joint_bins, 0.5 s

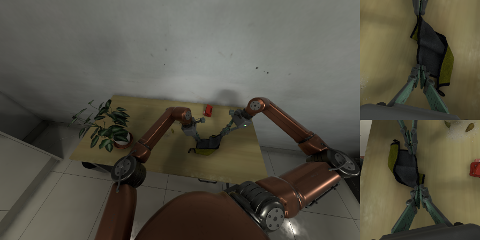R joints -38 74 53 106 -71 86 -69, 377 -519 64, 19 36 -91, 89 -45 1, 2. L joints 101 -9 -62 43 -85 82 -66, 457 -372 24, -29 -29 -91, -71 70 0, 4. Torso joints 188. Camera 224 -45 743, 48 -36 -80, -60 -80 0

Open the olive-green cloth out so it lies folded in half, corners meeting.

128 128 128 128 128 128 128 0 128 128 128 128 128 128 128 10 128
